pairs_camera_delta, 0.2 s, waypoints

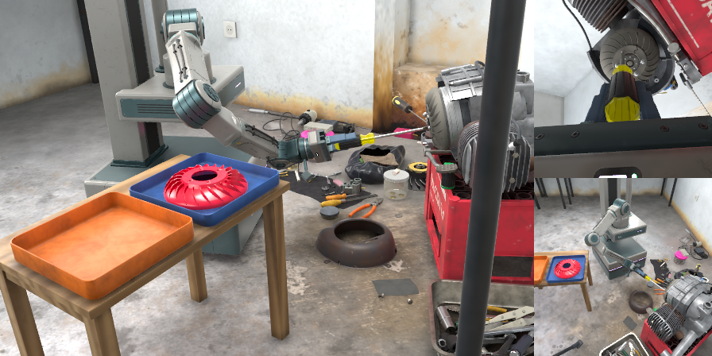R 246 -108 1623, 96 -17 -22, 27 44 86, 31. Base. Camera 952, -6 -91 -42

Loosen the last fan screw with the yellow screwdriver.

position x=+2 y=+0 z=-1 rotation rx=-5.7 ry=+0.9 rz=+1.1 grip=-10 | base forward=+0 left=+0 turn_left=+0.0
